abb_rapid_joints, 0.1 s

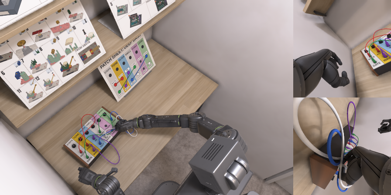R joints 35 26 -63 62 -3 14 -30, 625 -85 870, 94 8 -34, -8 100 3, 0, tips 10 30 89, 15 47 92, 5 38 53, -8 36 47, -19 36 43. L joints -1 9 -3 127 -11 -71 22, 493 245 1007, 33 9 -94, -91 -25 -34, 12, tips 14 -22 90, 14 -57 92, 5 -37 62, -8 -34 55, -18 -33 50. Torso joints 843. Base. Camera 154 285 2187, 30 -41 -86, -75 -66 6
T_ROB_R: MoveAbsJ [34.7,25.7,-62.7,61.5,-2.7,13.6,-30.4], vmax, fine, tool0;
T_ROB_R: g_MoveTo 0.0;
T_ROB_R: Set_thumb [9.8,30.2,89.3];
T_ROB_R: Set_index [15.3,47.4,92.4];
T_ROB_R: Set_middle [5.4,38.1,52.7];
T_ROB_R: Set_ring [-8.2,36.1,46.7];
T_ROB_R: Set_little [-18.6,35.5,42.9];
T_ROB_L: MoveAbsJ [-1.4,8.7,-3.5,126.9,-11.3,-71.4,21.6], vmax, fine, tool0;
T_ROB_L: g_MoveTo 12.0;
T_ROB_L: Set_thumb [14.3,-22.1,90.3];
T_ROB_L: Set_index [14.2,-56.7,91.6];
T_ROB_L: Set_middle [5.4,-36.6,62.3];
T_ROB_L: Set_ring [-8.1,-33.8,55.3];
T_ROB_L: Set_little [-18.2,-32.9,50.3];
Set_torso [842.8];
Set_base [0.0,0.0,0.0];

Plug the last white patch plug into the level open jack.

T_ROB_R: MoveAbsJ [34.7,25.7,-62.9,61.2,-2.9,13.5,-30.5], vmax, fine, tool0;
T_ROB_R: g_MoveTo 0.1;
T_ROB_R: Set_thumb [14.8,27.2,89.3];
T_ROB_R: Set_index [15.3,51.4,90.4];
T_ROB_R: Set_middle [5.4,36.1,59.7];
T_ROB_R: Set_ring [-8.2,34.1,51.7];
T_ROB_R: Set_little [-17.6,32.5,46.9];
T_ROB_L: MoveAbsJ [-1.2,8.7,-3.6,126.7,-11.4,-71.5,21.5], vmax, fine, tool0;
T_ROB_L: Set_thumb [13.5,-21.7,90.5];
T_ROB_L: Set_index [14.3,-57.0,91.7];
T_ROB_L: Set_middle [5.5,-36.6,62.1];
T_ROB_L: Set_ring [-8.1,-33.7,55.3];
T_ROB_L: Set_little [-18.0,-32.9,50.0];
Set_base [0.1,-0.1,0.0];
